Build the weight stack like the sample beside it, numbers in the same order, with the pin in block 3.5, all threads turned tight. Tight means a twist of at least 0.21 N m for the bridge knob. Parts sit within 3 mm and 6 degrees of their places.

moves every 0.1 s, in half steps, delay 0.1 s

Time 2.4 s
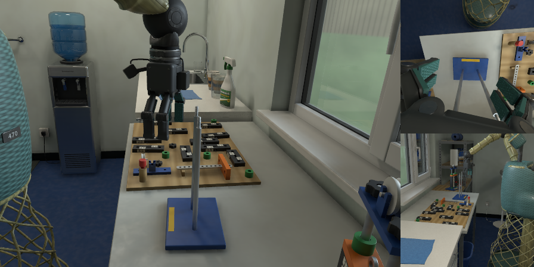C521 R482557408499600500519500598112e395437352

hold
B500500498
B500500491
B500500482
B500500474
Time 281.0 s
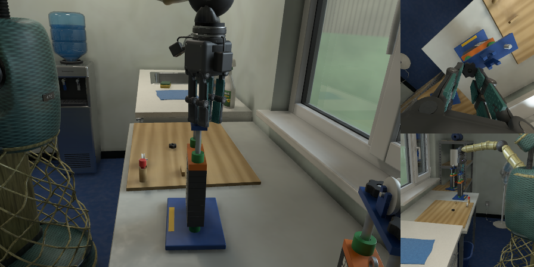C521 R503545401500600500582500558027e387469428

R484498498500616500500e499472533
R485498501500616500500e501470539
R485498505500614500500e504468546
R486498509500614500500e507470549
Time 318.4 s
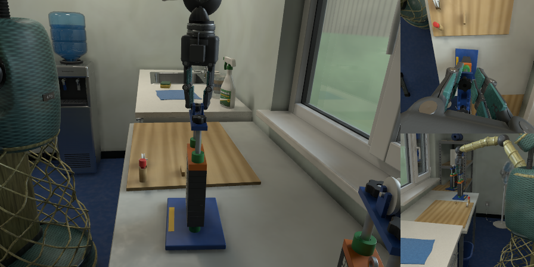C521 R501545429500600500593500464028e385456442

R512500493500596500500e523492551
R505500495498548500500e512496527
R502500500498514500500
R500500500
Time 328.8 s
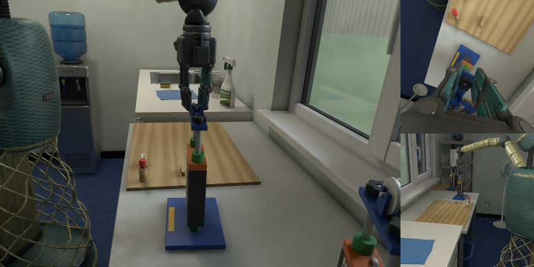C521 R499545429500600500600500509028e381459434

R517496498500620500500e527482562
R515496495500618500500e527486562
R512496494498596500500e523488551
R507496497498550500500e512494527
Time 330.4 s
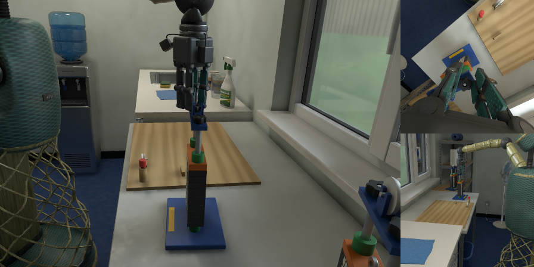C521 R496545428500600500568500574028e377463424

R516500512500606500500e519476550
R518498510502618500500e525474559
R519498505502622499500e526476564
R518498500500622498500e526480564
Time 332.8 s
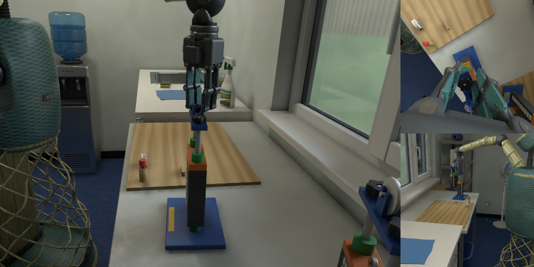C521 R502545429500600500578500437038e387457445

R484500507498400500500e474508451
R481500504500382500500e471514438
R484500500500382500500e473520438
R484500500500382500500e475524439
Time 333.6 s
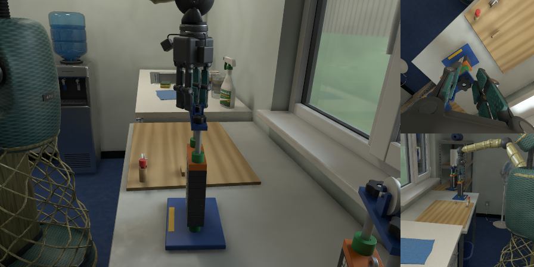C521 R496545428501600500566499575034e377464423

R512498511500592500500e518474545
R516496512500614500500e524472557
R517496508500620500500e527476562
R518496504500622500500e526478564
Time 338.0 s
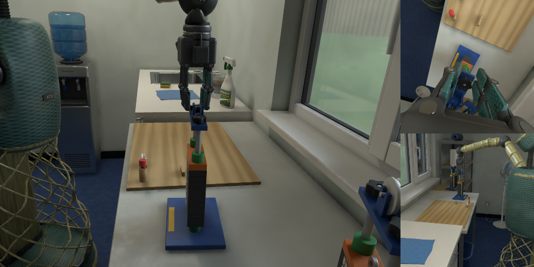C521 R497545429501600500589500546034e379461428

R488500491500398500500e485528451
R493498494500440500500e490518471
R498500500500478500478
R501498504
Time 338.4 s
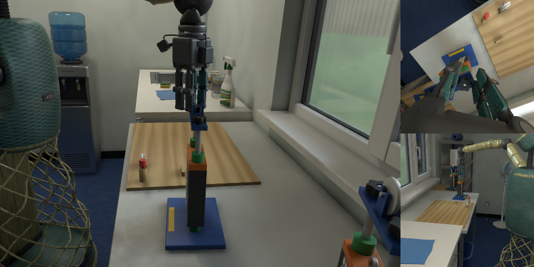C521 R495545428501600500556500583034e376466421

hold
hold
R501500504500512500500
R506500510500552500500
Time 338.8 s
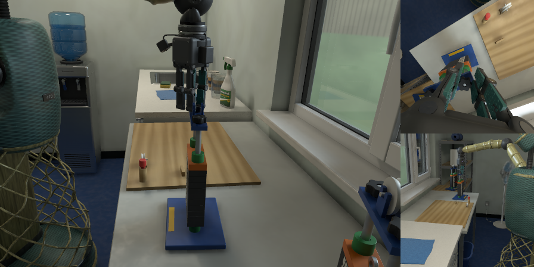C521 R495545428501600500559500581027e377465422

R511500513500594500500e516474545
R516500512500612500500e521474552
R517498508502618500500e524474557
R518498502500620500500e525478561
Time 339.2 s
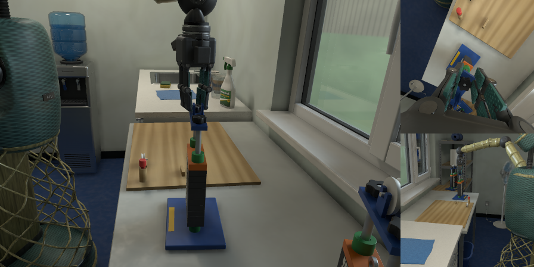C521 R498545429500600500598500517027e381460432

R519498498500620500500e527482562
R517498496498618500500e527484562
R514498493498610500500
R510498494498568500500
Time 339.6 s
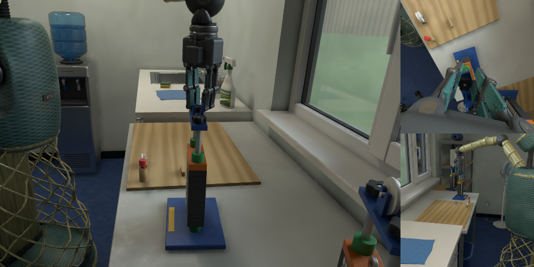C521 R502546428499600500576501435027e387457445

R502498499498524500500
hold
hold
R500498500500500498510
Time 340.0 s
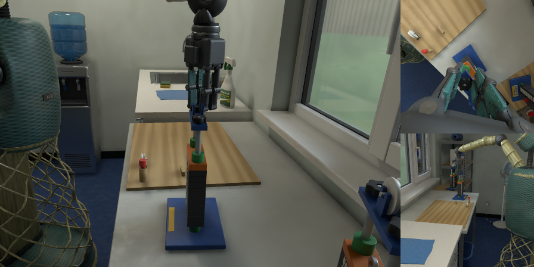C521 R502546428499600500569500428027e388456447

R500498500500500498507
hold
hold
R500500502498492500500
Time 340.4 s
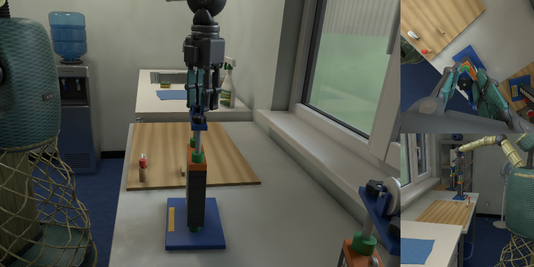C521 R502545428500600500569500427034e387456446

R494500507498454500500
R488500509500414502500e479510456
R484500507500394502500e474514443
R485500503500398500500e475514447
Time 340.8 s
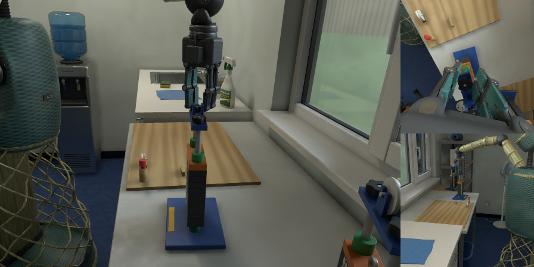C521 R500545429500600499596500473034e384458439

R491500504500436500500e485510468
R497498505500478500478
hold
hold
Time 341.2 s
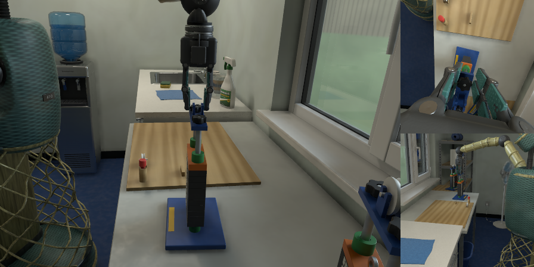C521 R499545430500600499600500502028e382459435

hold
R502500500500508500500
R507500497500546500500
R513500497500586500500e521490542
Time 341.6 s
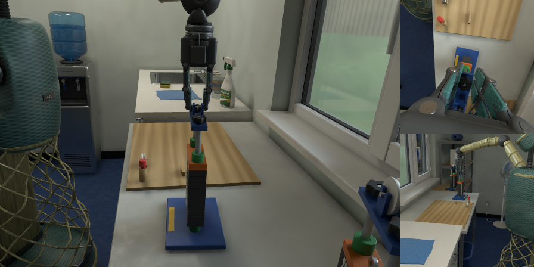C521 R499545430500600500599500488027e383458437

R516500493500606500500e525488551
R514500491500602500500e523490551
R508498494500566500500e515494532
hold
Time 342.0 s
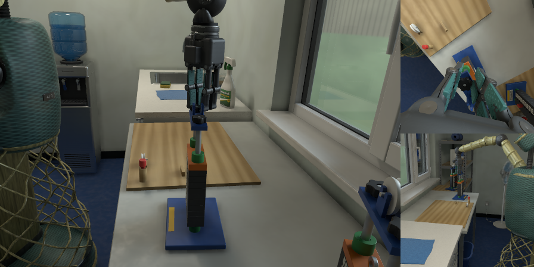C521 R502545428499600500571501429028e387457446

hold
hold
R500498500498502500510
R500498500498502500506
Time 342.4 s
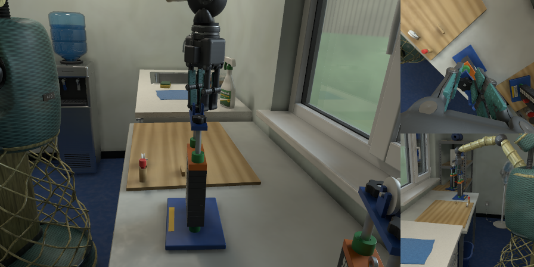C521 R502545428500600500569500428029e387456446

hold
hold
R495500503500472500500
R490500508500426500500
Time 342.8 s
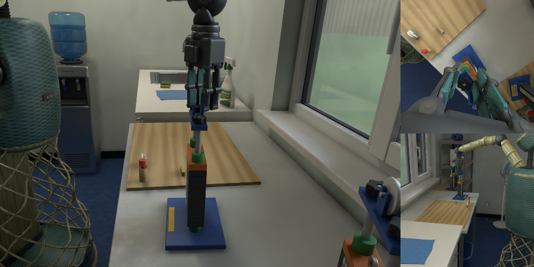C521 R502545428500600499574500433034e387456446

R486500509500394500500e474512445
R482500506500382500500e472518436
R481500502500382500500e472520436
R484500500500382500500e475524439
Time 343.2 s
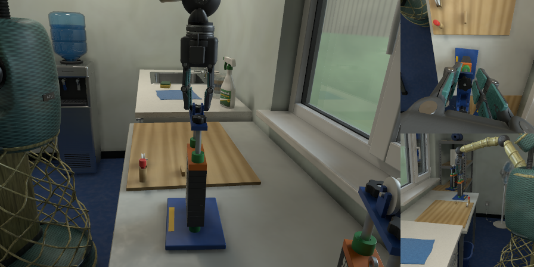C521 R498545429500600499599500511034e381459433

R484500496500384502500e479528442
R485500493500386502500e482530445
R490500491500408500500e485524458
R495500497500452500500e493514478
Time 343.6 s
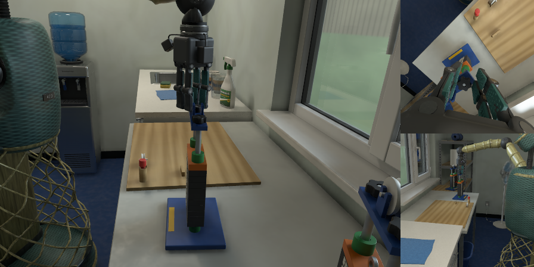C521 R496545428500600500561500579034e377465422

R500500502500488500478
R501498504500500500500
hold
hold
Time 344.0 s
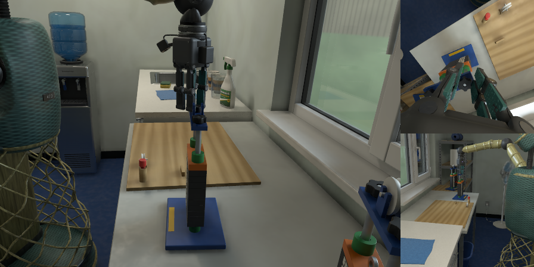C521 R495545427500600500556500583027e377465421

R503500505500522500500
R508500510500566500500
R511498513500602500500e516474547
R516498512500616500500e520474554
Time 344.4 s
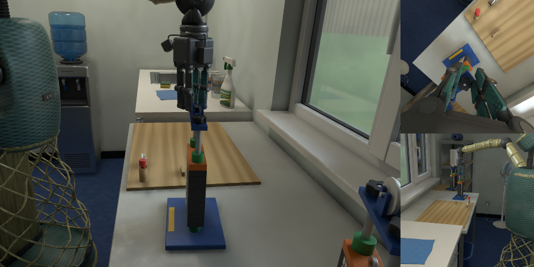C521 R497546429500600499585501552028e379462427

R519498506500620498500e522476556
R518498500500622498500
R519498498500620498500
R516498493500620498500e526486557
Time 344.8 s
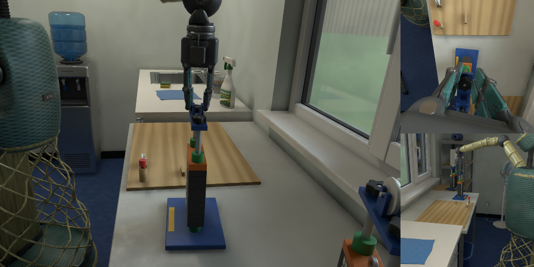C521 R500546429499600499594501467029e385458440

R514498493500602498500e519490543
R506498493500556498500e511494525
Re502496511
hold
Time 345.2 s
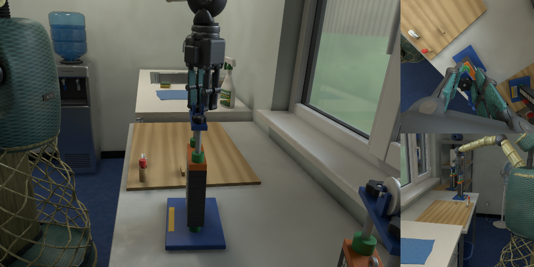C521 R502545428500600500569500428028e387456446

hold
R500498500498500500512
hold
hold
hold
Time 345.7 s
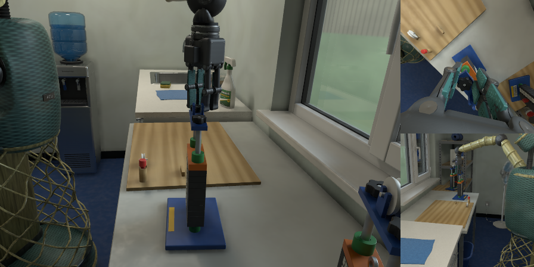C521 R502545428500600500569500428040e387456447

R500492502
R500470502
R497450503
R494438507e487486503
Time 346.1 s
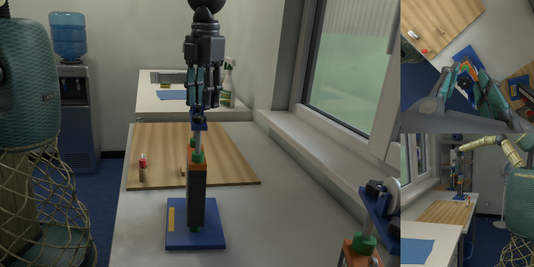C521 R502541428500600500569500428040e386455448

R487446513502494500495
R474474523504488501500
R462502539504480499500
R448520556505474497500
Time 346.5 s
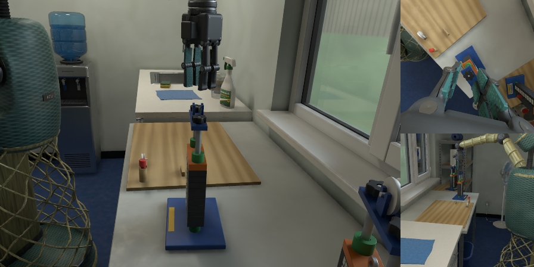C521 R498533432500600501574501432035e380450447

R439532568504468499500e447472482
R438544574504464499500e455478481
R444554573502464500500e466484488
R451562571500466500500
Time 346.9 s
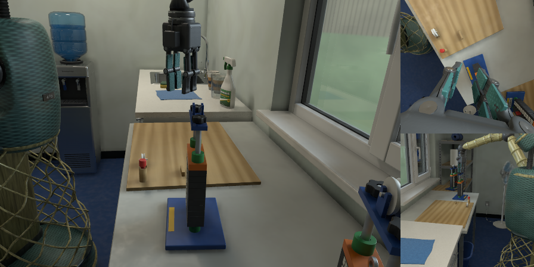C521 R485541446501600504588501452035e370444444

R455568570498468501500
R458572568498470501500
R462574567496470501500e508500510
R460576565496472501500e512504509
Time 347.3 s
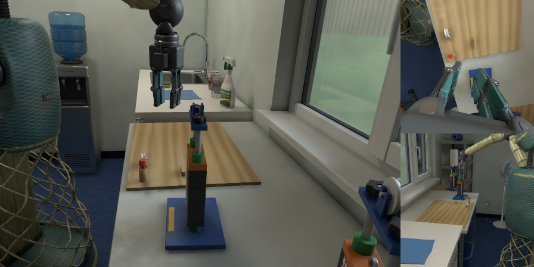C521 R476556461500600502597500474035e369443446

R459578562498474500500
R459578560500474500500
R458578558500474500500
R456580558500476500500e525510514
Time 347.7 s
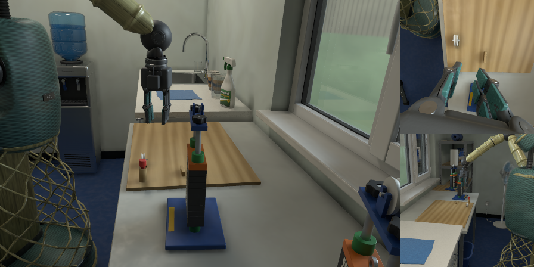C521 R467573474500600500600500495035e373444450

R456578556500478500500e528512513
R457574552500480500500e529512515
R463564545500482500500
R472548534500486500500
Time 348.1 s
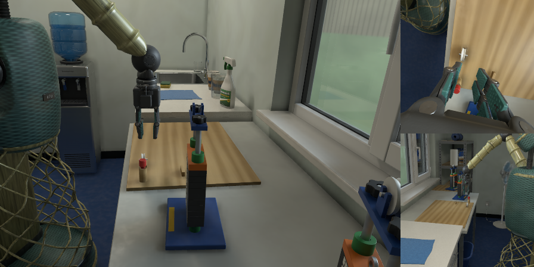C521 R457590485500600499599500511035e380446454

R483530521502492500500
R490514508502496500500
R498504501
hold
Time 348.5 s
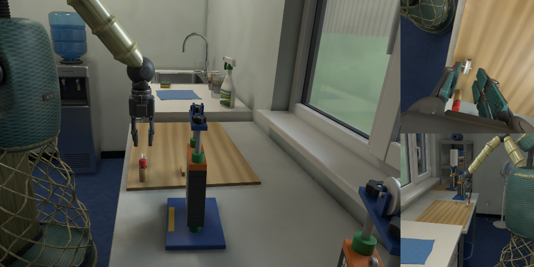C521 R454596489500600500599500517035e382447455

hold
hold
hold
hold
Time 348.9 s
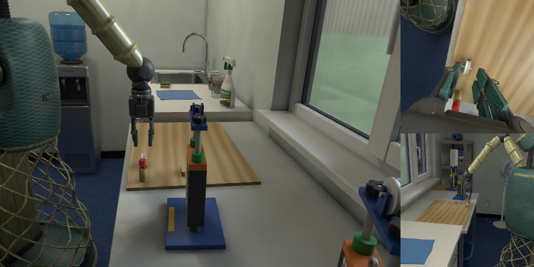C521 R454596489500600500599500516035e382447455

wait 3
R500500500
hold
R500500500
hold
hold
R500518500
R500536500
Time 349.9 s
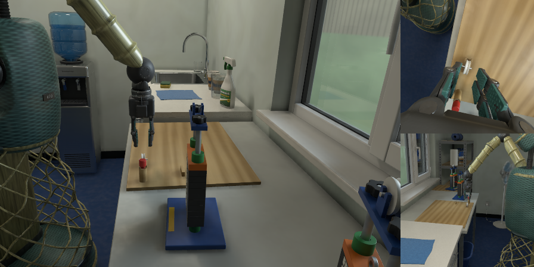C521 R454596489500600500599500516035e383448455

R500544500e527520506
R500542502500498500500e527520506
R498536501e525518508
R500528502e521514509
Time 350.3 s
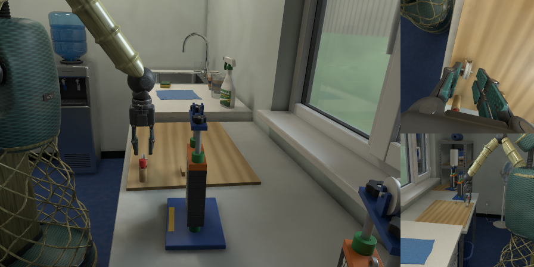C521 R454605489500600500599500517035e388452457

R500518500e511508505
Re504504501
hold
R500498500500500500465
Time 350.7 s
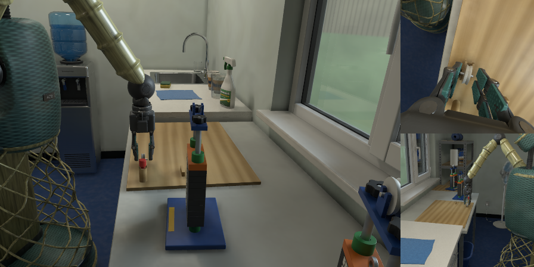C521 R454609489500600500598500517035e390453458

hold
hold
hold
hold
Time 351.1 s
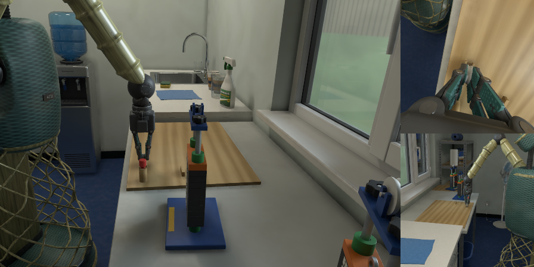C521 R454608489500600500598500517011e390453457

hold
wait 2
R500474502
R500448500e466476488
R504420491e450468478
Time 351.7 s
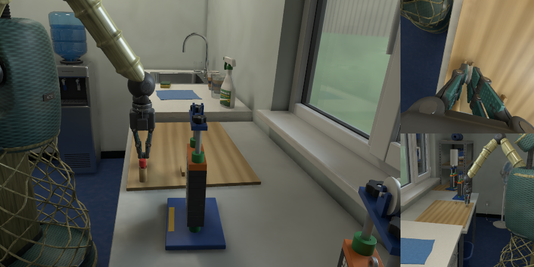C521 R454603489500600500599500517011e386451456

R511406480498502500500e443468470
R522402466e443474464
R530408451498502501500e453484464
R539414439498504501500e461492464
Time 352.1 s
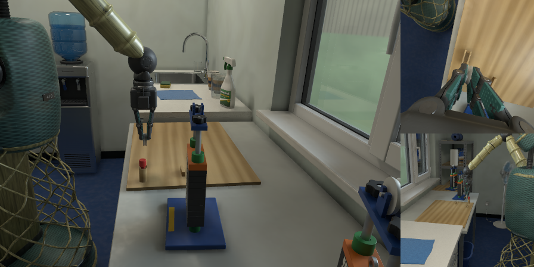C521 R458583482500600499599500516011e374445449

R540420433497504503500
R540422431
R542422434498502501500e480500473
R540424433498504500500e484504474
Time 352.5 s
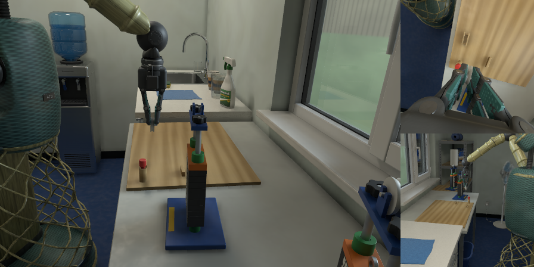C521 R467565467498600498599502514011e369445442

R540424431500504500500e487506476
R540424431502502500500e491510475
R540422431504502501500e494512474
R539422429506502499500e497516470
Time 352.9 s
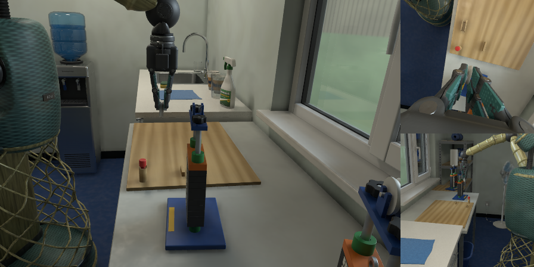C521 R476549452498600500599502512011e366447436

R539424429508502500500e501520469
R537428429511500498500e505524468
R540430425511500498500e512528468
R541440419507502497500e522532474
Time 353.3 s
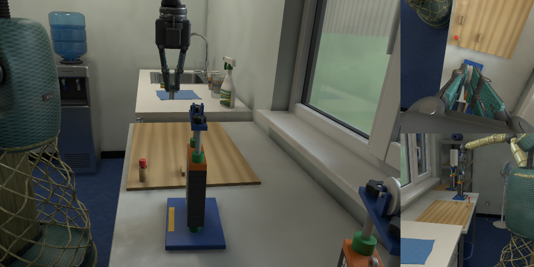C521 R485532436499600508599501511011e367452429

R545456412e534532485
R550472407496502499500e544534496
R550482407490502500500e551534503
R543496420486502499500e546532506
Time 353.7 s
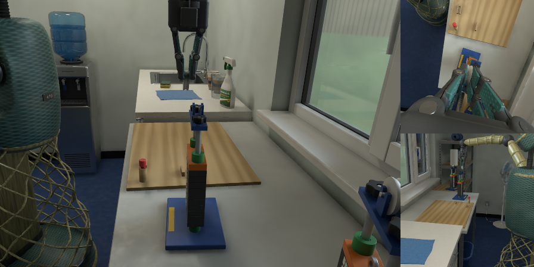C521 R495525416499600507600500510011e376460427

R535504436486502497500
R521516462490502498500
R512522482
R505518495
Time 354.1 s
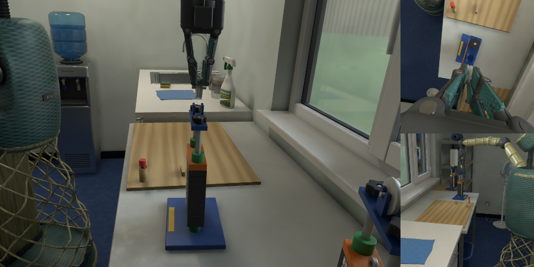C521 R500528406500600501600500508011e382464428

hold
R500500502
hold
hold
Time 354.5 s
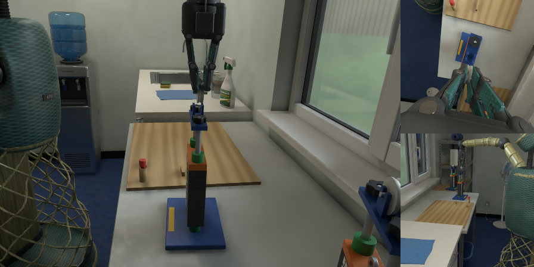C521 R501529406500600500600500508011e382464428

hold
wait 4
R498500518499502498500
R494500534
R492500541499500496500
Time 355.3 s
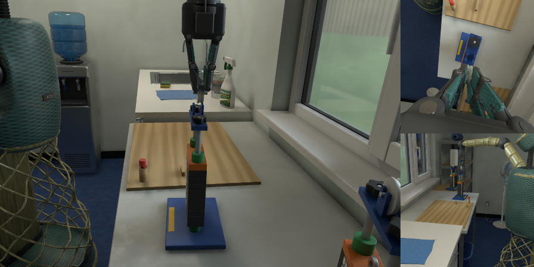C521 R501529408501600500600499508011e380462429

R496502536
R497510522500500498500
R500518508
R500518502
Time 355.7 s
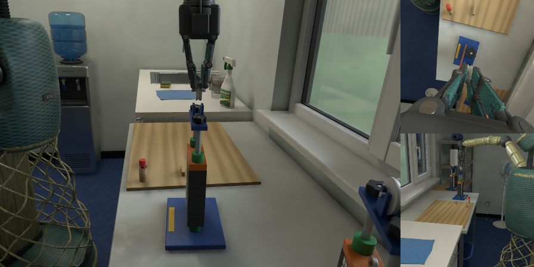C521 R499531415503600499600497508011e379460430

R500514500
R500508502
hold
hold
